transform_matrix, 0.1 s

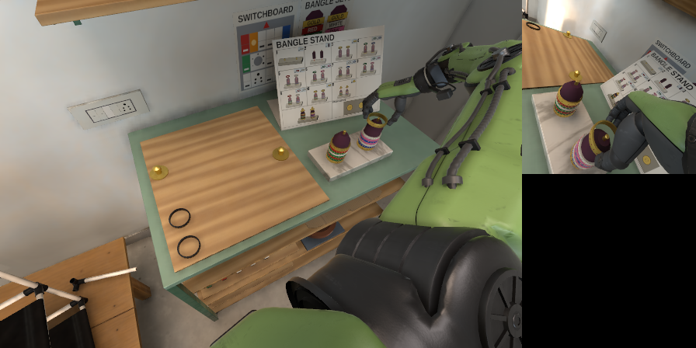R 359 -681 142, 1 0 -100, 92 39 1, 54, tips 14 13 125, 21 82 125, 4 82 125, -12 77 122. Base. Head -37 53. Camera 110 -45 626, 48 -36 -80, -60 -80 0
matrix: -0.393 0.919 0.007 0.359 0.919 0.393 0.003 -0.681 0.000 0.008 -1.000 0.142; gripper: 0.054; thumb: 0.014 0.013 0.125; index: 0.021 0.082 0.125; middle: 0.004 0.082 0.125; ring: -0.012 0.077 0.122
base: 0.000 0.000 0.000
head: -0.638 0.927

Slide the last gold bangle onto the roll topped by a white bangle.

matrix: -0.369 0.929 0.007 0.357 0.929 0.369 0.004 -0.681 0.001 0.008 -1.000 0.131; gripper: 0.040; thumb: 0.015 0.023 0.124; index: 0.021 0.076 0.125; middle: 0.005 0.078 0.124; ring: -0.012 0.078 0.122
